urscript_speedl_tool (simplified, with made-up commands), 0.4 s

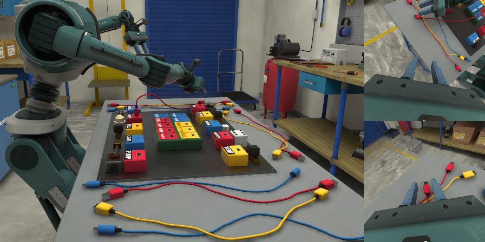R 83 278 1451, 45 53 72, 84 2 -54, 36. L -177 133 1594, 44 82 -36, -63 -1 -78, 36. Base. Camera 336, 0 27 96, 100 0 0

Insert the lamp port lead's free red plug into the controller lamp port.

right: speedl(in_tool([-0.049, -0.001, 0.044, 0.00, 0.00, 0.00]), a=5)
right: rq_move(187)
left: speedl(in_tool([0.000, 0.000, 0.000, 0.00, 0.00, 0.00]), a=5)
left: rq_move(172)
set_base([0.000, 0.000, 0.000])
